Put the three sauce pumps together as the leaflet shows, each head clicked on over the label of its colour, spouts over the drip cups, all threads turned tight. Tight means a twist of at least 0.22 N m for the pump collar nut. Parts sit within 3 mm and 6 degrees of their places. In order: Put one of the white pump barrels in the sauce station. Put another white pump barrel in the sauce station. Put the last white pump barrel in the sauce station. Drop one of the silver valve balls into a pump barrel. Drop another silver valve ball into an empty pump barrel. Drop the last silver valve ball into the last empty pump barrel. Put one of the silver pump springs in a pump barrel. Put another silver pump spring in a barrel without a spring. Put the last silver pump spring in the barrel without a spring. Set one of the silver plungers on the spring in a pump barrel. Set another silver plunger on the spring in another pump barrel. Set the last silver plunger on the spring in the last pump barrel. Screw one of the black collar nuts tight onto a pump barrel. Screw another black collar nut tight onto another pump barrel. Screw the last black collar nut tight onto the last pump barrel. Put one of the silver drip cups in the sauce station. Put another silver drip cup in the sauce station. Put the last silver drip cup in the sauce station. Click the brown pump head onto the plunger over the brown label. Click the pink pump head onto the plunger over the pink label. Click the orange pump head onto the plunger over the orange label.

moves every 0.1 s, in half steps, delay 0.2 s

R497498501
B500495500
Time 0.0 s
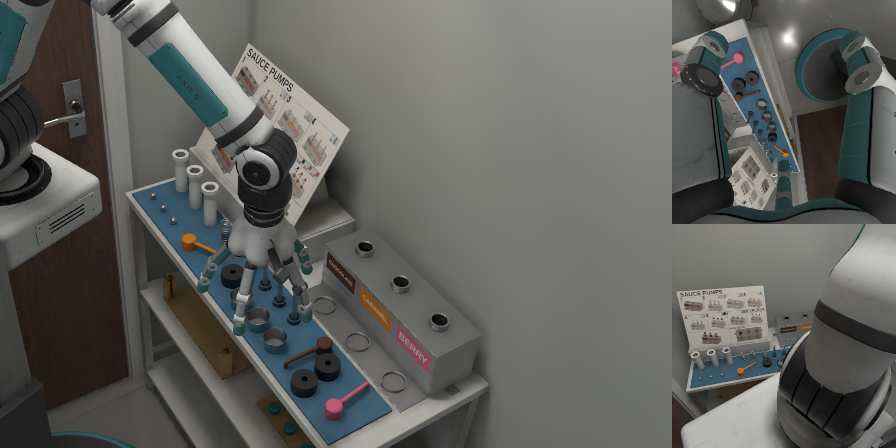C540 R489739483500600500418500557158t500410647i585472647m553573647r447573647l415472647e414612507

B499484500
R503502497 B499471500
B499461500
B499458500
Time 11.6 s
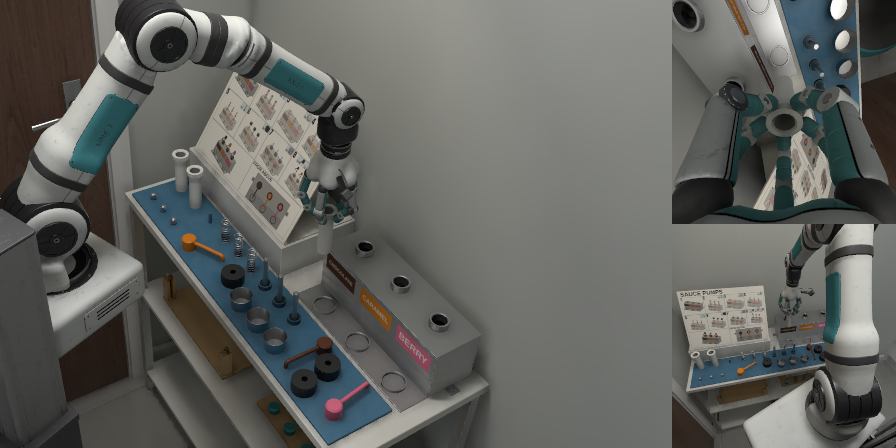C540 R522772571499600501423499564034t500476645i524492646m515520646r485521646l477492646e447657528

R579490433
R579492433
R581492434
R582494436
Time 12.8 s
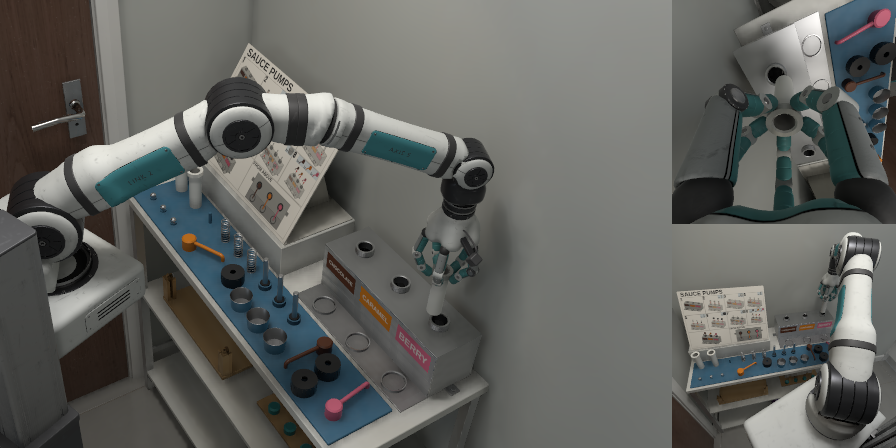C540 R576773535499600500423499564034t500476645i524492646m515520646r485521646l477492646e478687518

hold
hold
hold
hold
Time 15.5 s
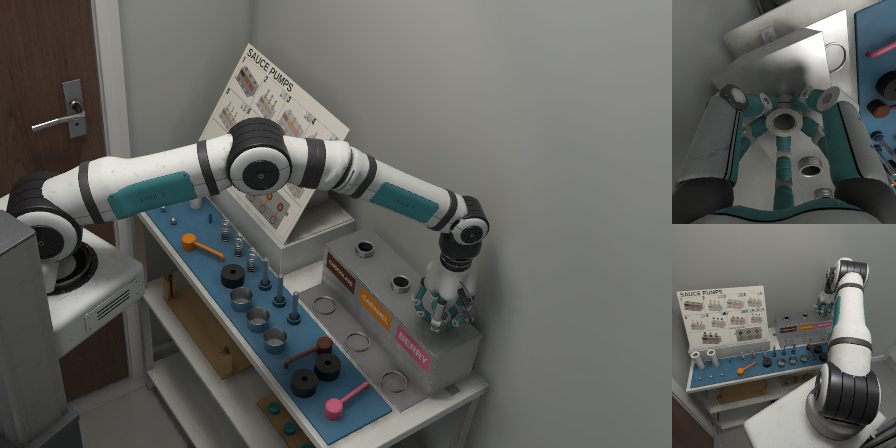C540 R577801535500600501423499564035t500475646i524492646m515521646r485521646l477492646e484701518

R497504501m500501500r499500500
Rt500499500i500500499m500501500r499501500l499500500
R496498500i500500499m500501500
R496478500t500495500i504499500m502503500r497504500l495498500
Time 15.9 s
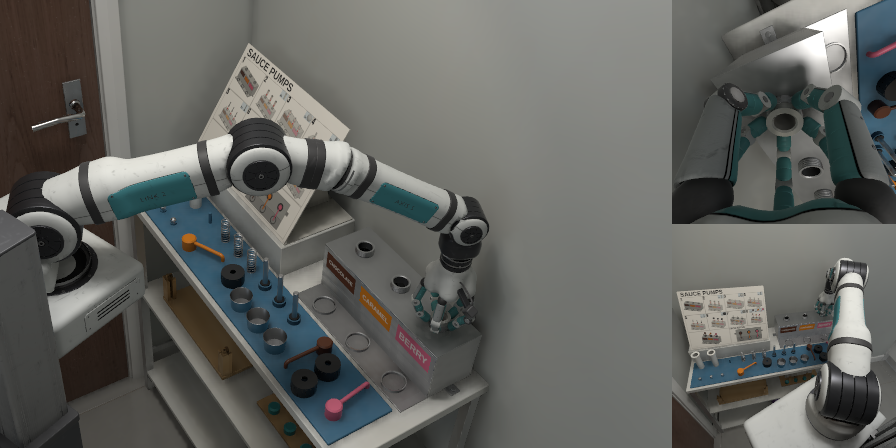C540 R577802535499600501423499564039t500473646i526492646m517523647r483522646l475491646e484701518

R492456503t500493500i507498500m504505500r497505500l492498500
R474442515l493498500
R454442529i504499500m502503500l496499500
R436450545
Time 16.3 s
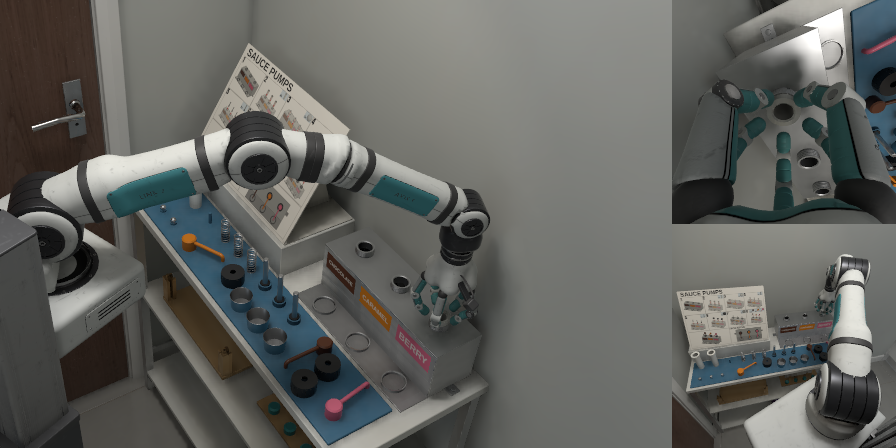C540 R574793538500600501423499564051t500466646i532490646m520527647r481526646l468489646e481694519

R424462555
R416472559
R413478560
R415480561
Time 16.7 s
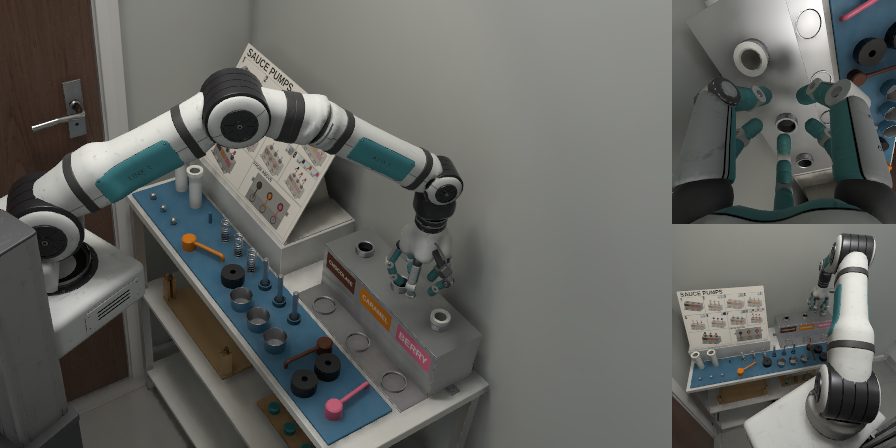C540 R557786550500600501423499564052t500466646i533490646m520527647r480527646l468489646e471678523

R415484561
R414486562
R414488562
R414492562
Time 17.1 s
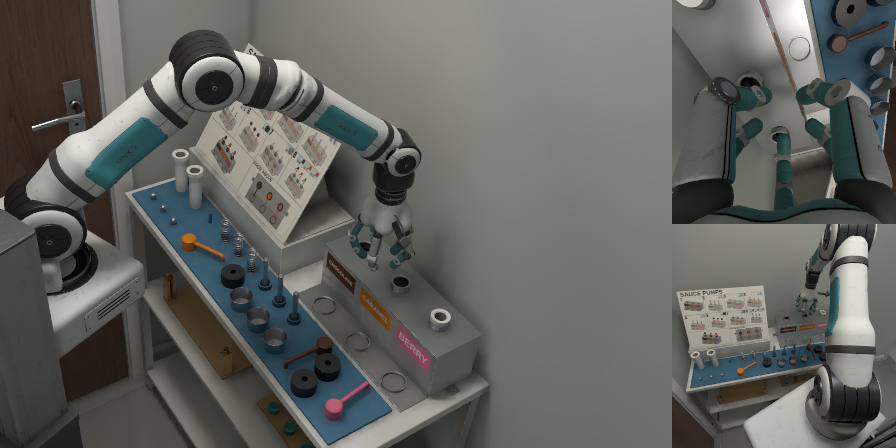C540 R541783562500600501423499564052t500466646i533490646m520528647r480527646l468489646e460667528

R414494562
R414494562
R414494562
R416496563500500500500
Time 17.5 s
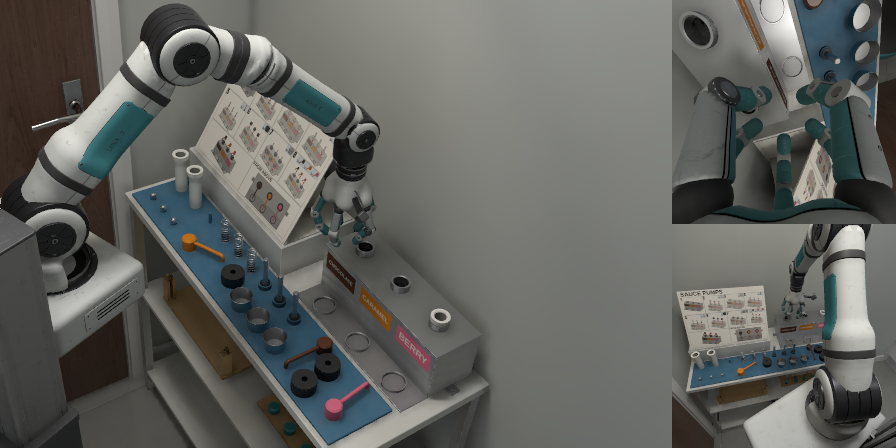C540 R522782576500600501423499564052t500466646i533490646m520528647r480527646l468489646e450660533

R416498563
R416500563
R416500563
R417500561
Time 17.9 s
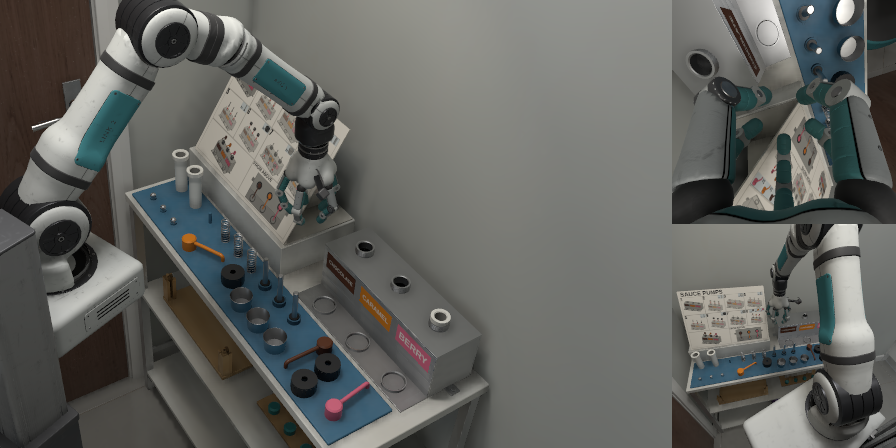C540 R501782592500600501423500564052t500466646i533490646m520528647r480527646l468489646e441657538

R419502562
R418504564
R418506564
R420508565
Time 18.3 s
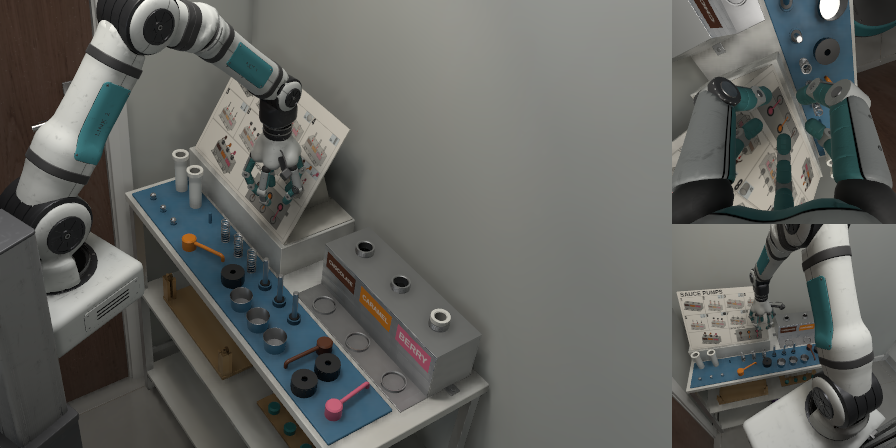C540 R483783607500600501423500564052t500466646i533490646m520528647r480527646l468489646e434656543

R420508565
R420510565499500502500
R422512565
R423514568
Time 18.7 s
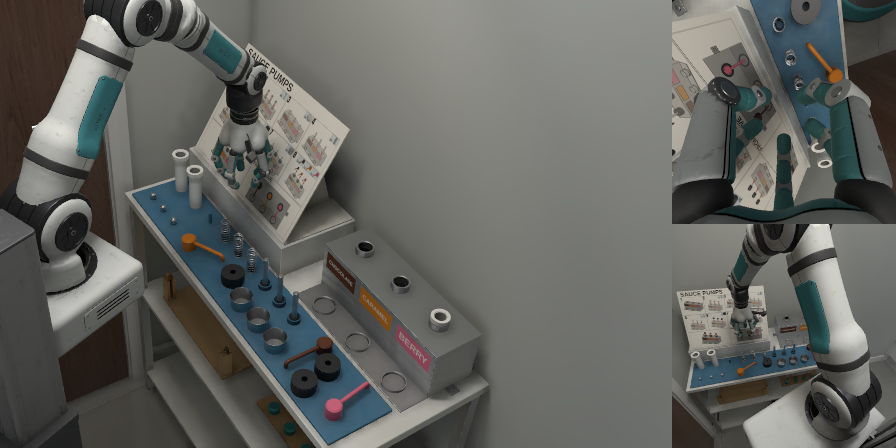C540 R467785620500600500423500564052t500466646i533490646m520528647r480527646l468489646e428658551

R423516568
R427520568
R434526568
R443534565
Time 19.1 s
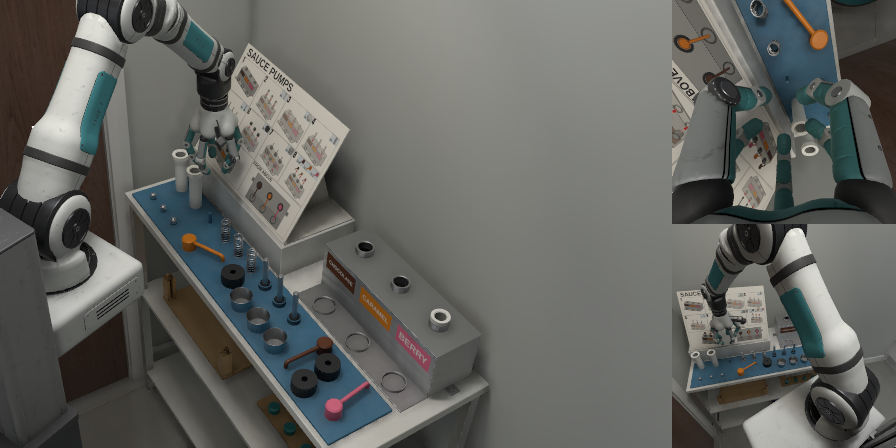C540 R448790638500600500423500564052t500466646i533490646m520528647r480527646l468489646e422663560

R456540562
R473540550
R489532532
R498516514
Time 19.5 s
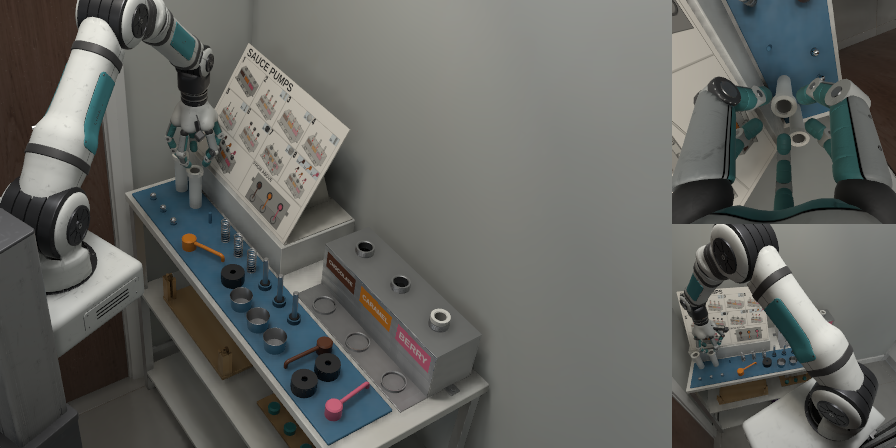C540 R440799650500600499423500564052t500466646i533490646m520528647r480527646l468489646e419673571

hold
hold
hold
hold
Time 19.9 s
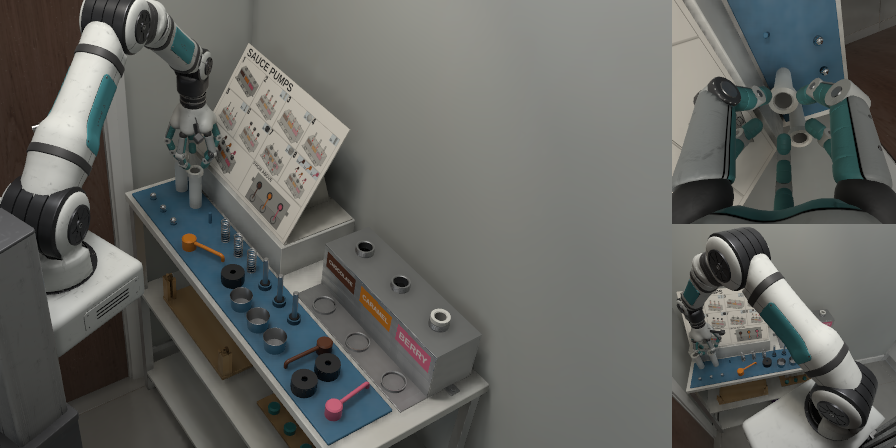C540 R440800652500600500423500564052t500466646i533490646m520528647r480527646l468489646e419675573

hold
R502498496
R504498495
hold
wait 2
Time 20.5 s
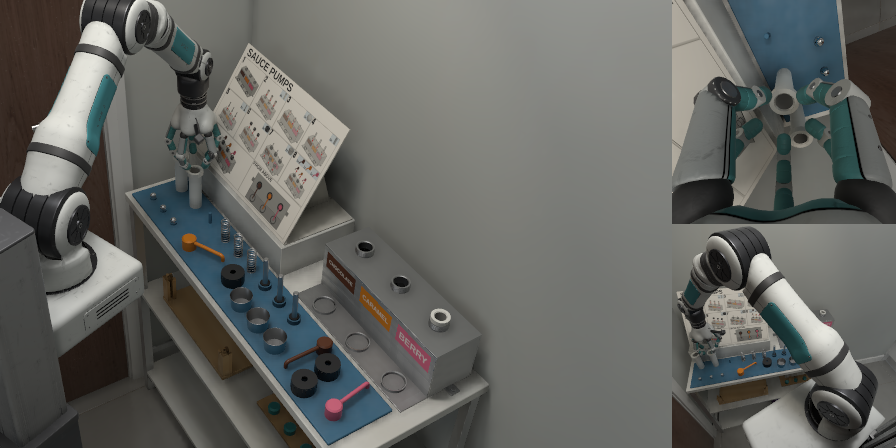C540 R440800652500600500423500564052t500466646i533490646m520528647r480527646l468489646e419675573

R499514497
R500530496
R500532496
R501526498i499500500m499499500r501499500l501501500
R501520498t500504500i496501500m497496500r503496500l505502500
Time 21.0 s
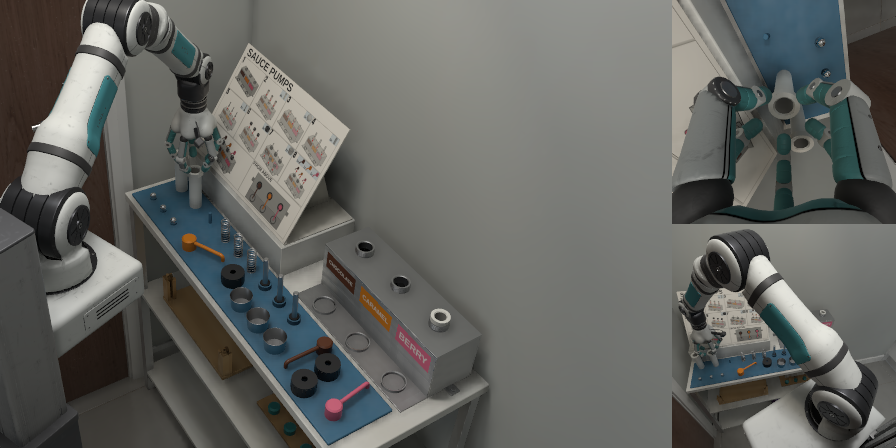C540 R440805651500600500423500564052t500466646i533490646m520528647r480527646l468489646e420678575

R500518496t500508500i493502500m495493500r505494500l508503500
R500510496t500510500i490503500m496494500l510503500
Rt500504500i496501500r503496500l505501500
R501498498t500504500i496501500m497496500r503496500l504501500
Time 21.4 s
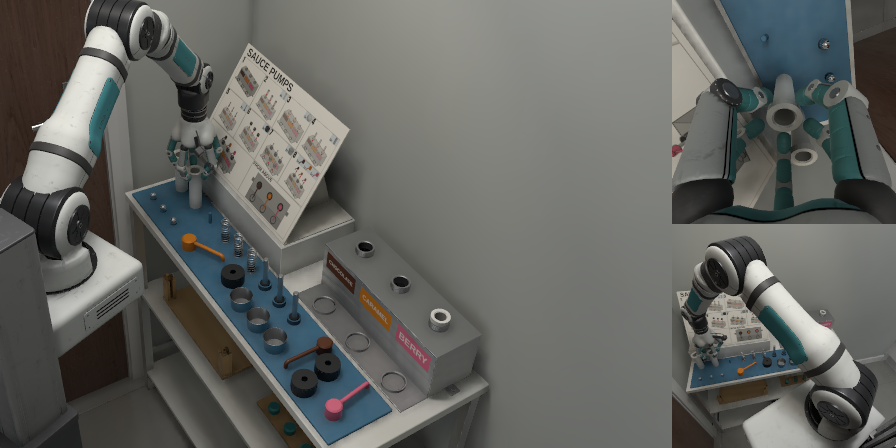C540 R440809651500600500423500564042t500471646i529491646m517523647r483523647l472491647e420680576

Rt500502499i497501498m497496498r502496498l504501498
R501494498t500507497i489504495m493490495r506491495l511504495
R501476498t500512494i483506491m489485490r510486491l517506490
R502456496i483506491l518506490
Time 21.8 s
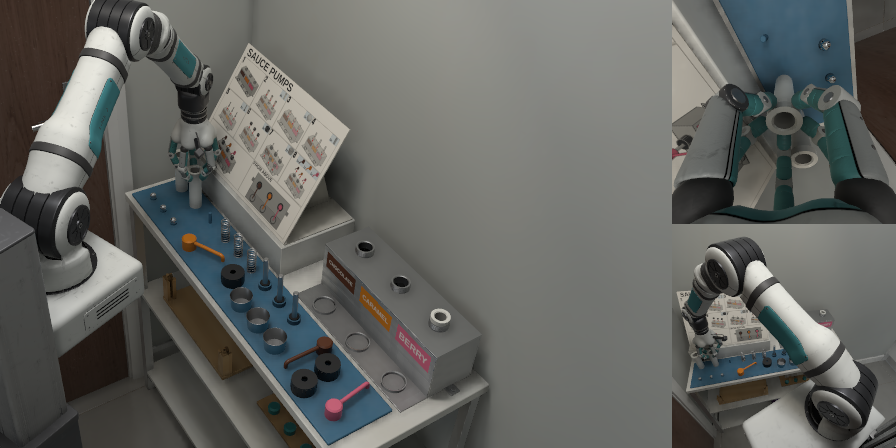C540 R440809651500600500423500564035t500474646i525492646m515521647r485520646l476492647e420680576

R506446490t500512494
R515446480i484505492l517506491
R530448463
R546452445
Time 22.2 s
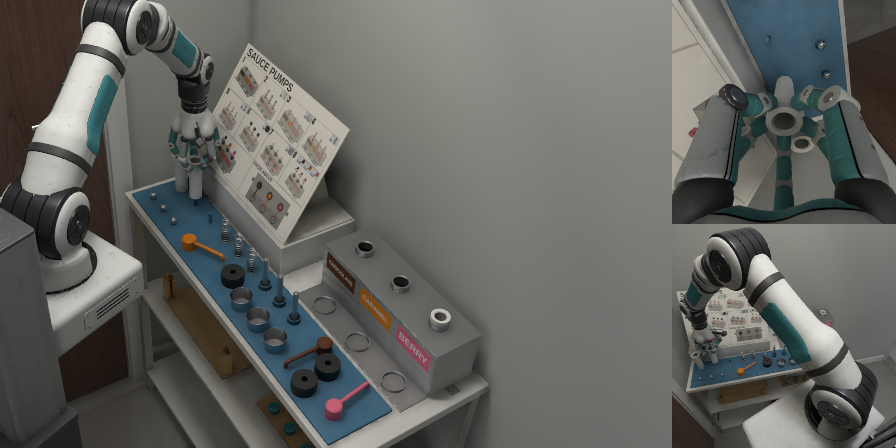C540 R441799650500600500423500564034t500475646i524492646m515520646r485520646l477492646e420674571

R557456433
R565462425
R568466422
R570468423
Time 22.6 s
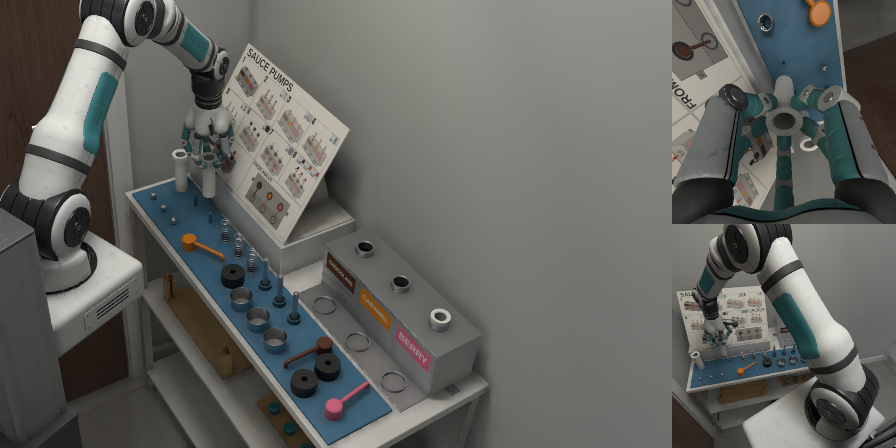C540 R453790636500600501423499564034t500475646i524492646m515520646r485520646l477492646e424664561

R572468423
R572470423
R572474423
R572476423
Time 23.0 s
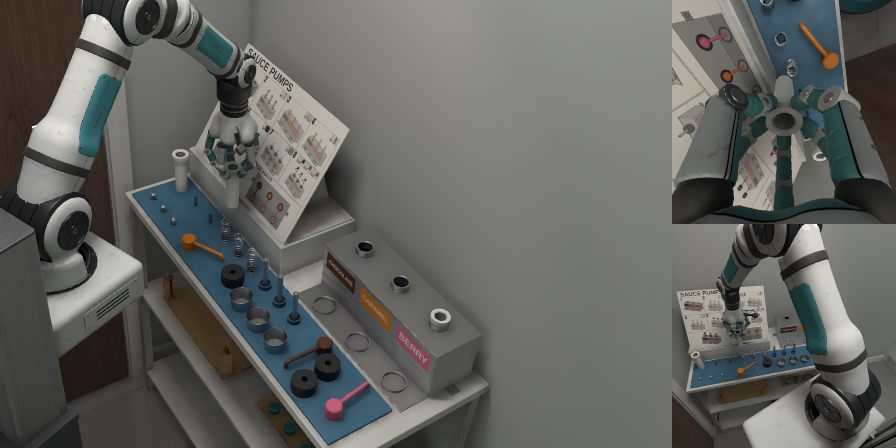C540 R469783619499600501423499564034t500475646i524492646m515520646r485520646l477492646e428658550

R574474424
R575476422
R576478425499500497500
R577478428
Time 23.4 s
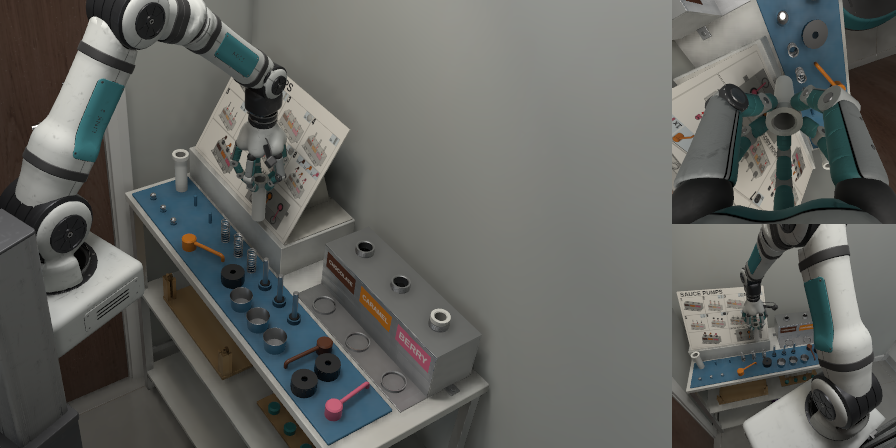C540 R487778601499600501423499564034t500475646i524492646m515520646r485520646l477492646e433654541

R577478428
R579480428
R581482429
R581484429
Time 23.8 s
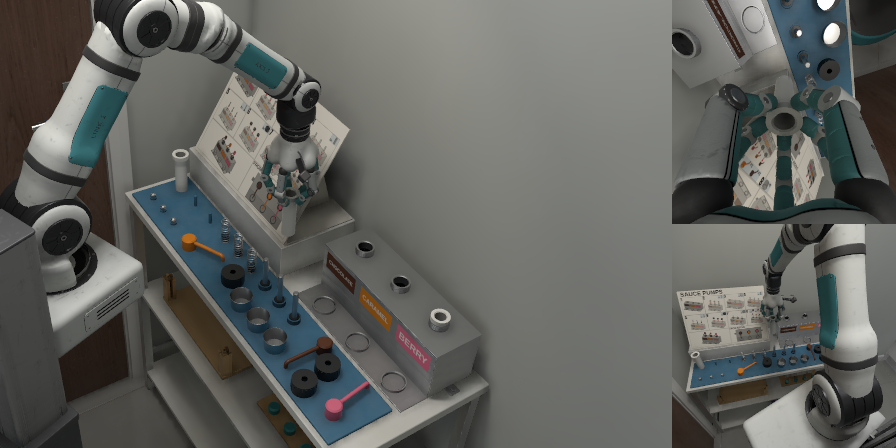C540 R505773585500600501423500564034t500475646i524492646m515520646r485520646l477492646e438653534

R582484432
R585484435
R585488439
R588490443
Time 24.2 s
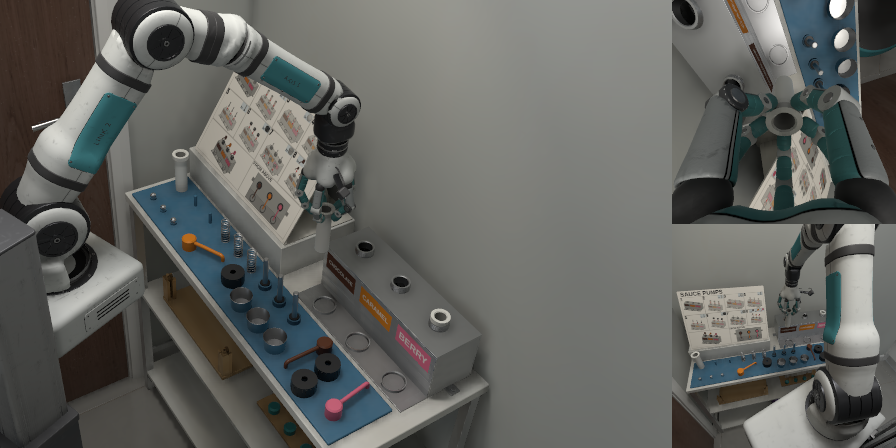C540 R524770571500600501423500564034t500475646i524492646m515520646r485520646l477492646e445655529

R593494447
R594496454
R594504471
R590510487
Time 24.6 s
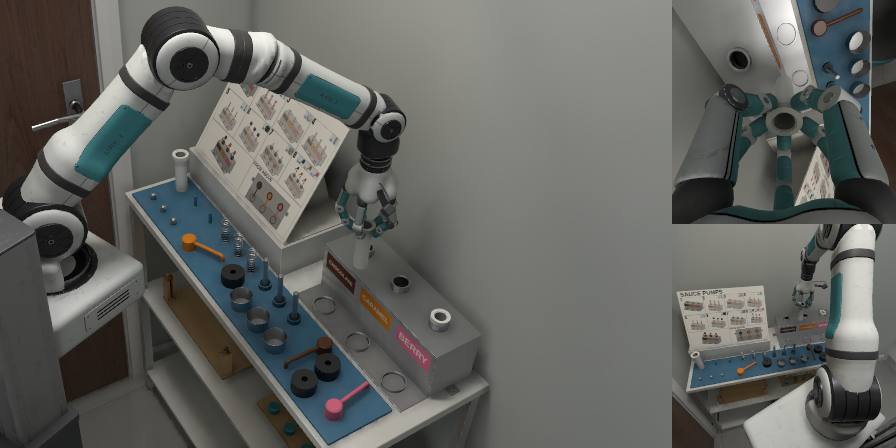C540 R542770561500600500423500564034t500475646i524492646m515520646r485520646l477492646e457663526

R571512501
R546510508
R521504506
hold
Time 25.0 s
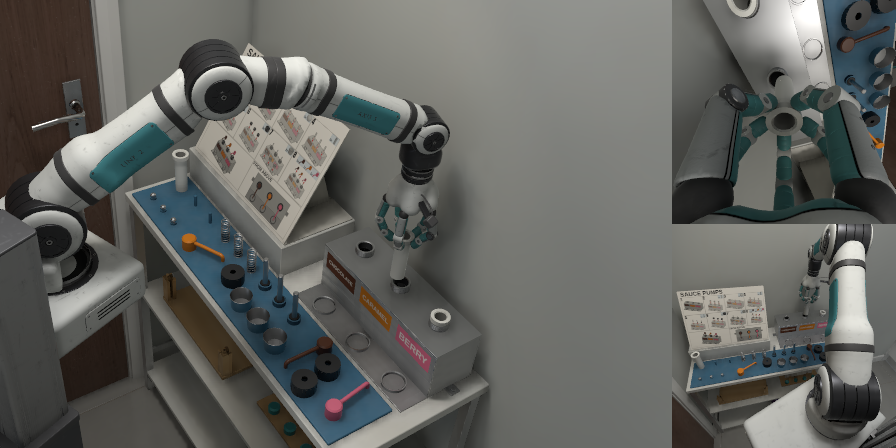C540 R559773560500600500423500564034t500475646i524492646m515520646r485520646l477492646e468675528

hold
hold
R497498501
hold
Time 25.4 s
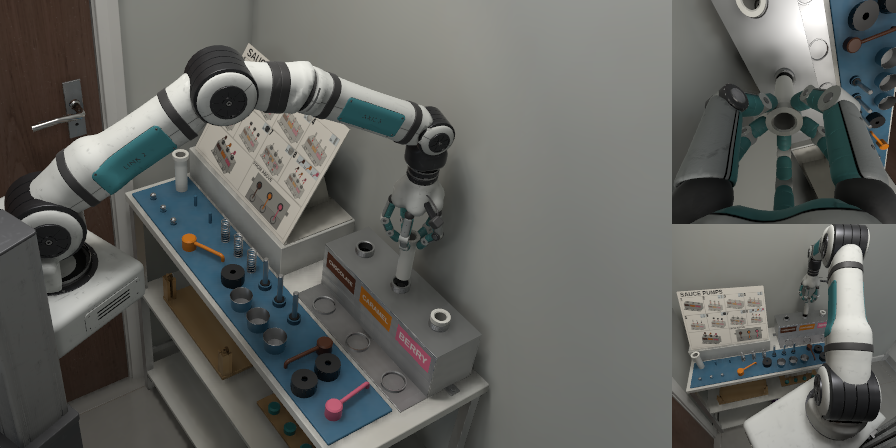C540 R559773560500600500423500564034t500475646i524492646m515520646r485520646l477492646e468676528

R497498501
R495498502
hold
hold
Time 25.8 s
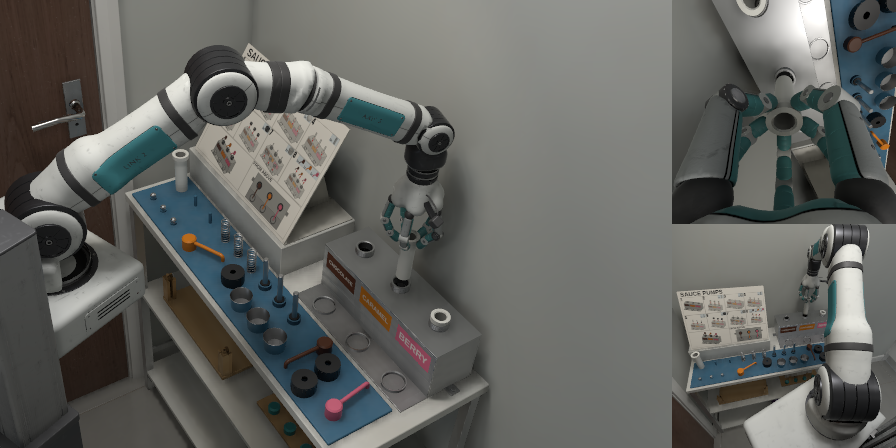C540 R559773561500600500423500564034t500475646i524492646m515520646r485520646l477492646e468676528

hold
R496508498
R497520497
R499524497
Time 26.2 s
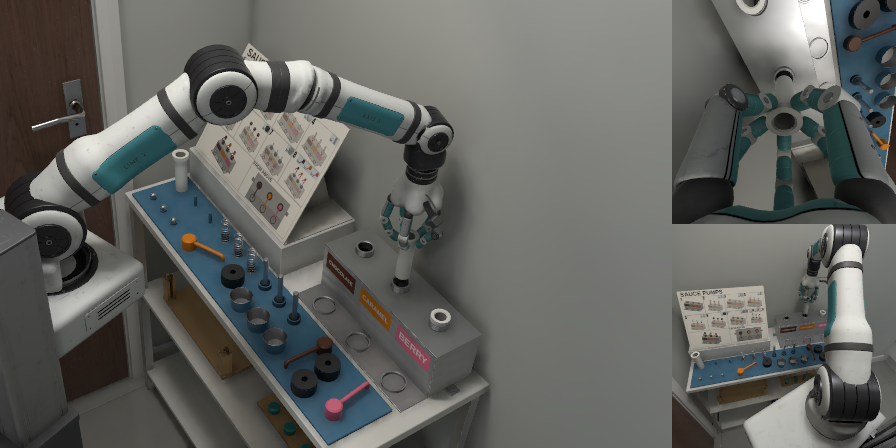C540 R558774561500600500423500564034t500475646i524492646m515520646r485520646l477492646e468676528

R498524499
R498534499
R498548499
R498560499
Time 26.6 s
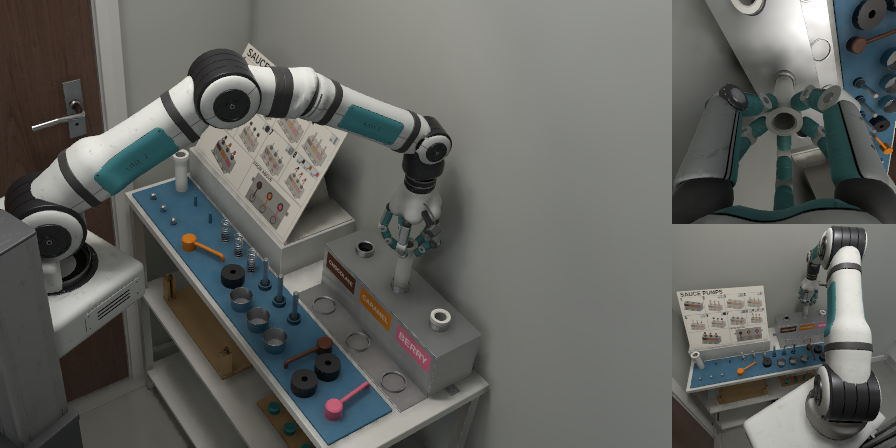C540 R559782561500600500423500564034t500475646i524492646m515520646r485520646l477492646e470678529

R498568499
R498566499
R498556499
R496540498
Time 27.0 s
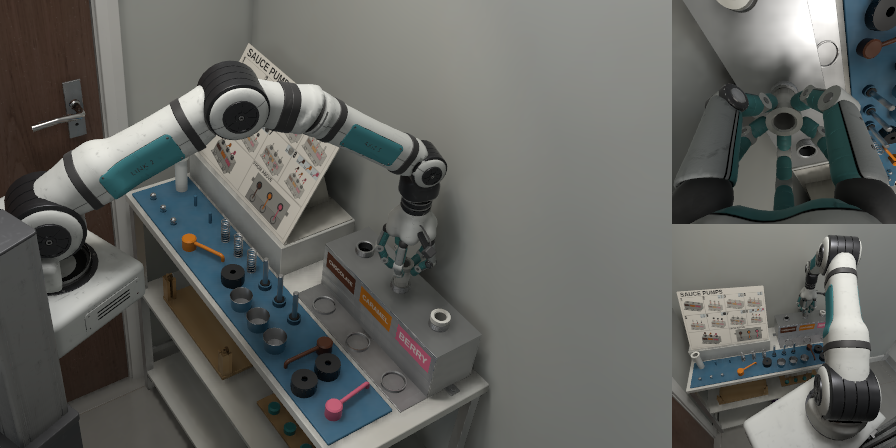C540 R559797561500600500423500564034t500475646i524492646m515520646r485520646l477492646e474685530

R496526498
R498510499
hold
hold
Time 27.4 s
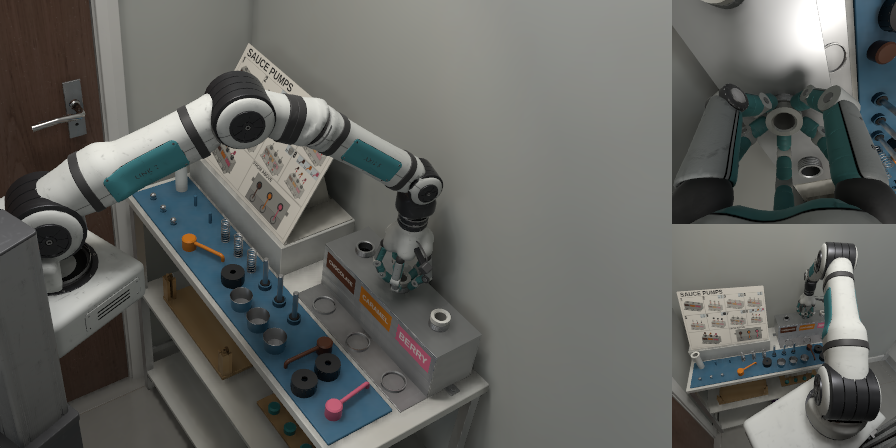C540 R559801561500600500423500564034t500475646i524492646m515520646r485520646l477492646e475688531

R498502499t500509496i488503495m493489494r507490494l513505494
Rt500503498i496501498m497496498r503496498l504502498
Rt500499500i501500500m500501500r499500500l499500500
hold
Rt500499500m500501500r499501500
R496498500t500499500i501500500l499500500
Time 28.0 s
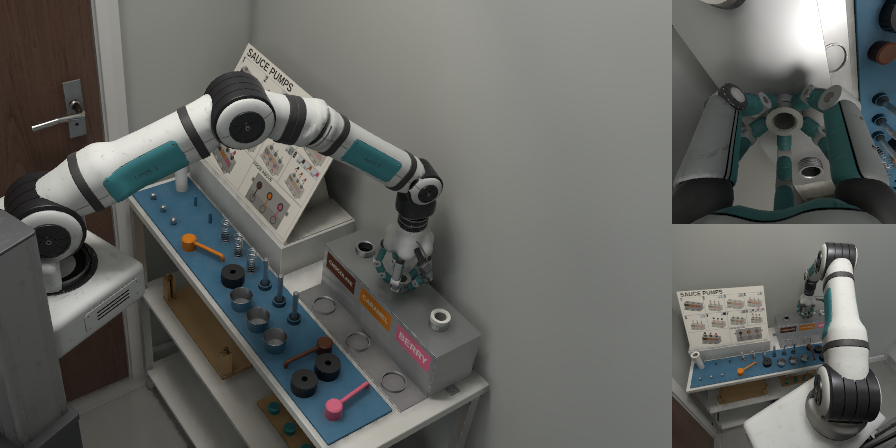C540 R559802561500600500423500564037t500473646i526492646m516522646r485521646l475492646e475688531

R494480500t500497500i502499500m501502500r498502500l497499500
R489458500t500494500i506498500m504505500r496505500l493497500
R469446502t500494500
R445446508l495498500
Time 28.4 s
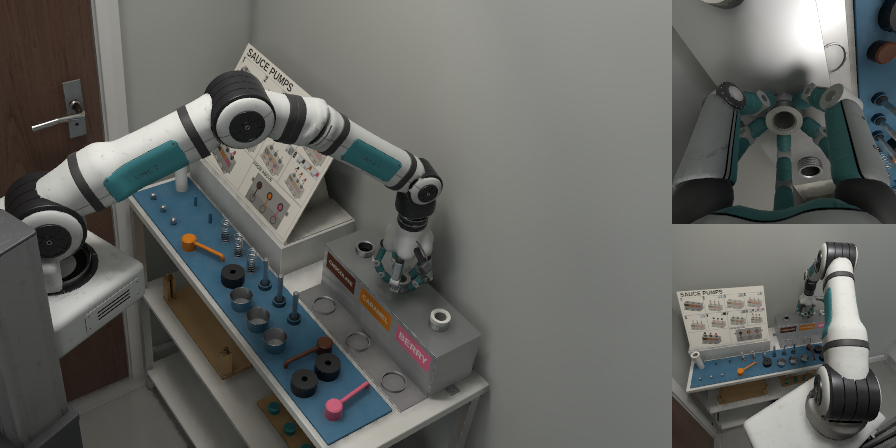C540 R558798561500600500423500564042t500470646i528491646m517524646r483523646l472491646e474685530

R426452522
R413462538l499500500
R410470548r500501500
R408476551
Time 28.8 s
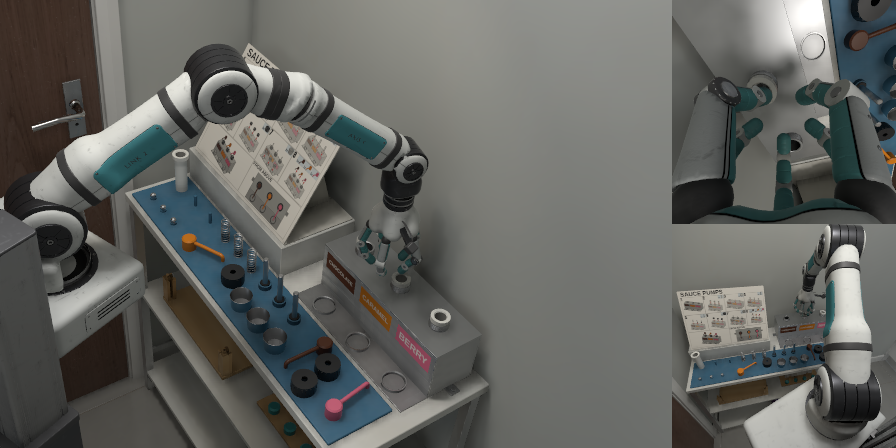C540 R546789564501600500423500564051t500466646i532490646m520527647r480527646l468489646e463671531

R408480556
R410484556
R411486559
R413488560
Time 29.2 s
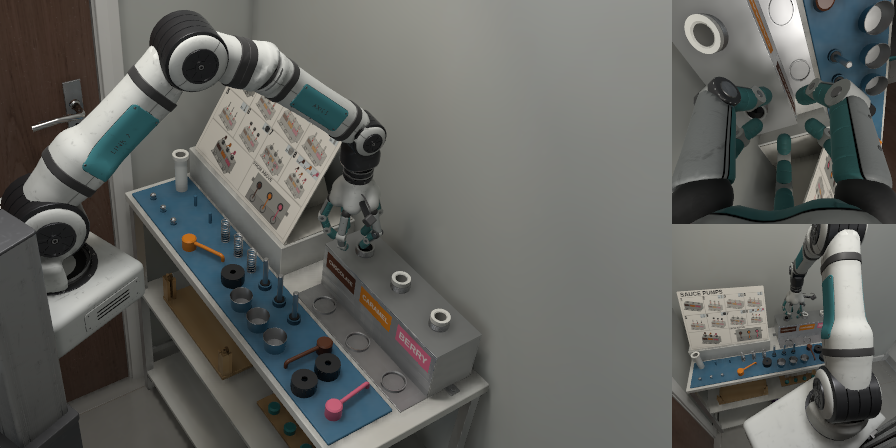C540 R526784576501600500423501564052t500466646i532490646m520527647r480527646l468489646e451662535

R415490561
R414494562
R414494562
R414496562
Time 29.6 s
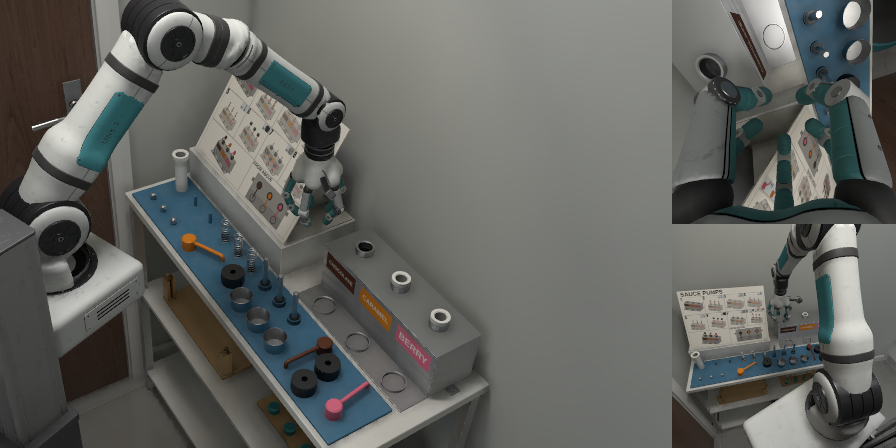C540 R504782592501600500423501564052t500466646i532490646m520527647r480527646l468489646e442658539

R416498563
R418500564
R419500566
R417502566
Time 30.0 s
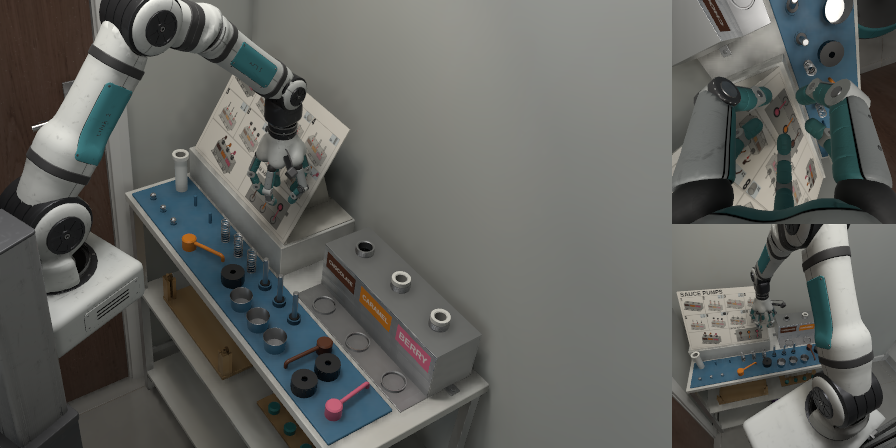C540 R488782605501600500423501564052t500466646i532489646m520527647r480527646l468489646e434656544

R417504566
R419504566
R421504567
R423506568
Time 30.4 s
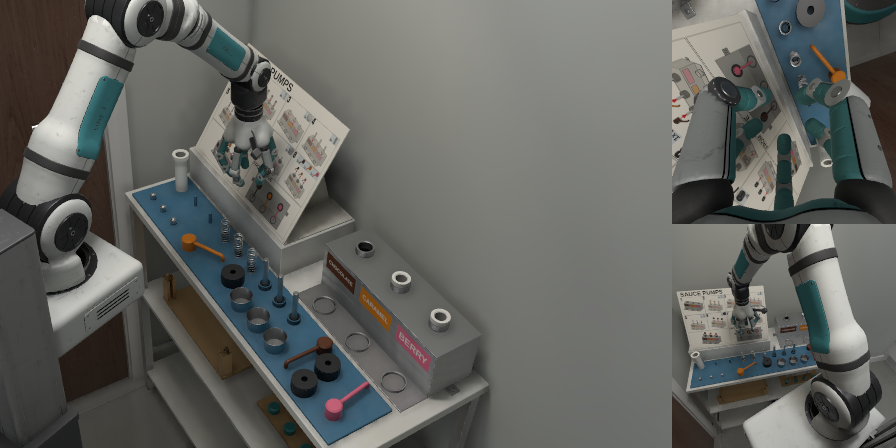C540 R467783622501600500423501564052t500466646i532490646m520527647r480527646l468489646e427658551

R423510568
R425512569
R427514569
R428518572
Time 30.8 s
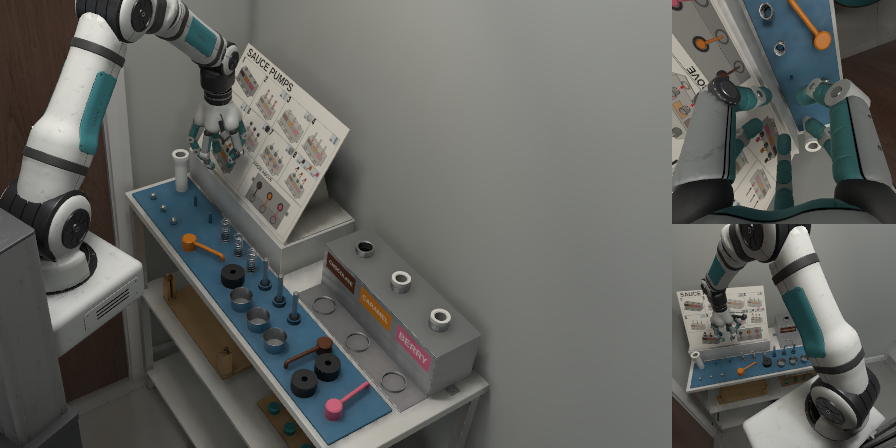C540 R450785638501600500423501564052t500466646i532489646m520527647r480527646l468489646e421663560

R429522573
R434526573
R448534570
R463542565
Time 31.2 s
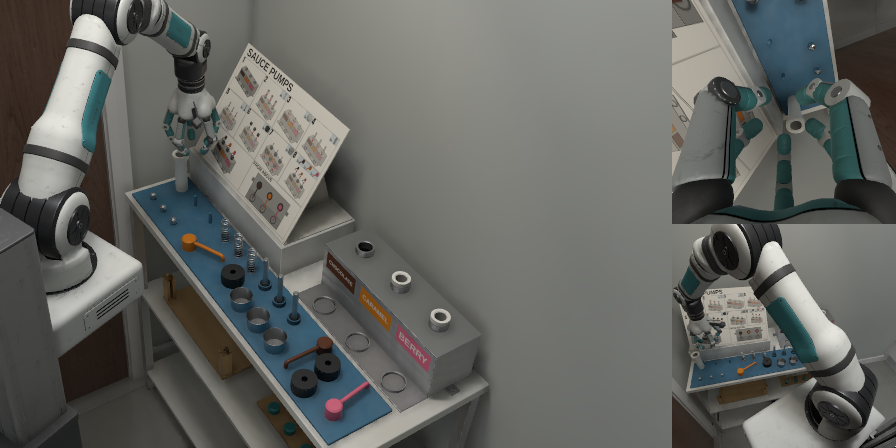C540 R434790655501600499423501564052t500466646i532489646m520527647r480527646l468489646e416672571

R480542550
R492534531
R499516513
hold
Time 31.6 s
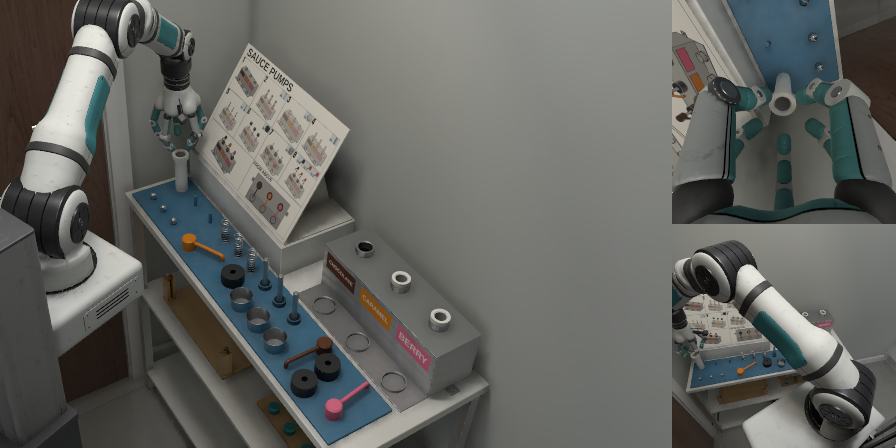C540 R429799666501600499423501564052t500466646i532489646m520527647r480527646l468489646e414684580

R501496498
hold
R501502498
R502514496
